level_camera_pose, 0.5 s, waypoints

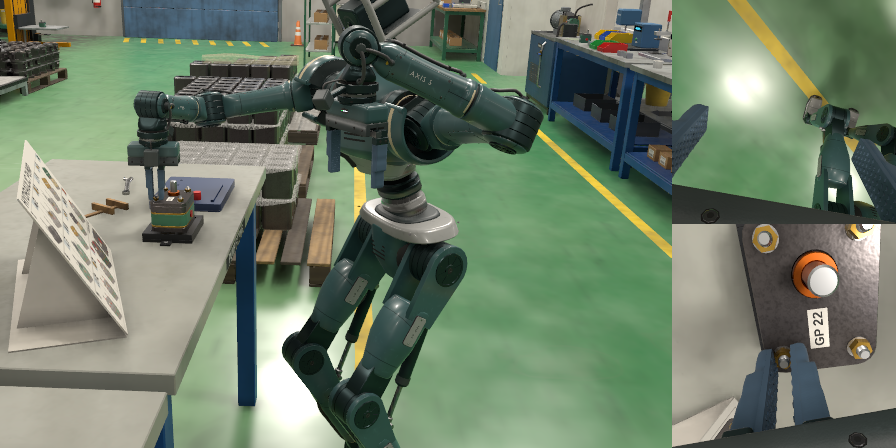R -403 514 1650, 0 100 0, 100 0 7, 12. L 41 329 1209, 1 100 -1, -58 1 81, 110. Base. Camera 623, 1 33 94, 100 -3 0
R399629663500600500600500507012 L510582552501600499442501581110 B500500500

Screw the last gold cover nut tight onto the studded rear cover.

R399628663500600500600500502027
